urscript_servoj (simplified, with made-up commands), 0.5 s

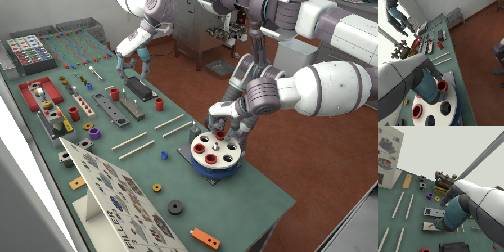R joints 121 30 -93 119 60 -99 106, 659 -1 226, 0 0 -100, 94 -34 0, 27, tips 21 25 153, 22 92 155, 9 54 93. L joints 109 85 -96 123 110 -52 -48, 514 328 100, 1 0 -100, -27 96 0, 19, tips 21 -31 153, 23 -84 155, 9 -55 78. Torso joints 467. Base. Camera 1019 753 710, -48 -57 -67, -78 62 3
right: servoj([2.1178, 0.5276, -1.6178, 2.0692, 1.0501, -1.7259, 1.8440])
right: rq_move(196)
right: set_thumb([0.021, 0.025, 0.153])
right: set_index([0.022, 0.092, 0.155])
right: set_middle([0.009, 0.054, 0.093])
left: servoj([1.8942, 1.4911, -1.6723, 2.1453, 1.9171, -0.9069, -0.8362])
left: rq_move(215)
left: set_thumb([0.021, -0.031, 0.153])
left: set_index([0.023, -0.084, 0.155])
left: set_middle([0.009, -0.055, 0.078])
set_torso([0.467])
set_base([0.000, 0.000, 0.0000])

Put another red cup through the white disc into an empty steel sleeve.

right: servoj([2.0528, 0.5704, -1.6798, 2.2332, 0.9584, -1.7248, 1.9387])
right: rq_move(188)
right: set_thumb([0.021, 0.022, 0.153])
right: set_index([0.022, 0.094, 0.155])
left: servoj([1.8931, 1.4904, -1.6732, 2.1446, 1.9168, -0.9065, -0.8365])
left: rq_move(210)
left: set_thumb([0.022, -0.028, 0.153])
left: set_index([0.023, -0.086, 0.155])
set_base([0.000, 0.000, -0.0001])
